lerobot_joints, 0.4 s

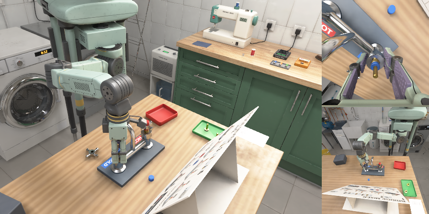R joints 63 105 -79 76 -78 104 -44, 757 -232 88, 0 -1 -100, 86 -51 1, 38. Torso joints 600. Base. Camera 1291 -498 681, -65 52 -56, 59 80 6
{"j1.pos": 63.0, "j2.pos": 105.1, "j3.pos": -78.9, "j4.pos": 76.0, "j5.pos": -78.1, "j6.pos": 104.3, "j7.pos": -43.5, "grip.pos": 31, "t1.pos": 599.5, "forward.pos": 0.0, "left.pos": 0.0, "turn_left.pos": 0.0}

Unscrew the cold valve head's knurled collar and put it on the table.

{"j1.pos": 64.0, "j2.pos": 105.1, "j3.pos": -78.4, "j4.pos": 77.5, "j5.pos": -78.1, "j6.pos": 104.3, "j7.pos": -95.2, "grip.pos": 24, "t1.pos": 598.8, "forward.pos": -0.1, "left.pos": -0.1, "turn_left.pos": 0.0}
